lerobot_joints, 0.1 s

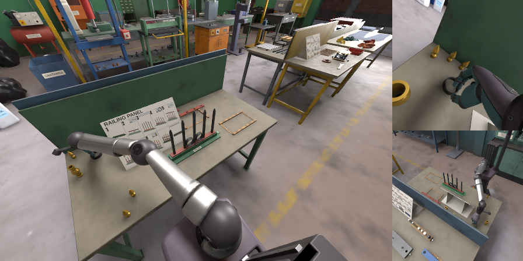R joints -19 85 64 27 89 -55 -134, 759 375 59, 0 0 -100, 99 11 0, 17, tips 15 31 124, 24 62 125, 7 63 125, -10 40 66, -21 39 59. Torso joints 625. Base. Head -31 45. Camera 13 113 753, 60 -37 -71, -52 -86 0
{"j1.pos": -18.5, "j2.pos": 85.1, "j3.pos": 64.2, "j4.pos": 26.8, "j5.pos": 89.5, "j6.pos": -54.8, "j7.pos": -133.7, "grip.pos": 18, "thumb_x.pos": 15.3, "thumb_y.pos": 30.7, "thumb_z.pos": 124.2, "index_x.pos": 23.6, "index_y.pos": 62.4, "index_z.pos": 125.0, "middle_x.pos": 6.8, "middle_y.pos": 63.2, "middle_z.pos": 125.1, "ring_x.pos": -10.0, "ring_y.pos": 40.1, "ring_z.pos": 66.0, "little_x.pos": -21.3, "little_y.pos": 39.2, "little_z.pos": 59.3, "t1.pos": 624.8, "forward.pos": 0.0, "left.pos": 0.0, "turn_left.pos": 0.0, "pan.pos": -31.1, "tilt.pos": 44.9}

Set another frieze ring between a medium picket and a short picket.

{"j1.pos": -18.4, "j2.pos": 86.7, "j3.pos": 63.5, "j4.pos": 27.2, "j5.pos": 88.7, "j6.pos": -53.2, "j7.pos": -132.4, "grip.pos": 18, "thumb_x.pos": 15.4, "thumb_y.pos": 30.6, "thumb_z.pos": 124.2, "index_x.pos": 23.5, "index_y.pos": 62.4, "index_z.pos": 125.0, "middle_x.pos": 6.8, "middle_y.pos": 63.3, "middle_z.pos": 125.1, "ring_x.pos": -10.0, "ring_y.pos": 40.2, "ring_z.pos": 65.3, "little_x.pos": -21.0, "little_y.pos": 39.2, "little_z.pos": 58.7, "t1.pos": 624.8, "forward.pos": -0.1, "left.pos": 0.2, "turn_left.pos": 0.0, "pan.pos": -31.0, "tilt.pos": 45.0}
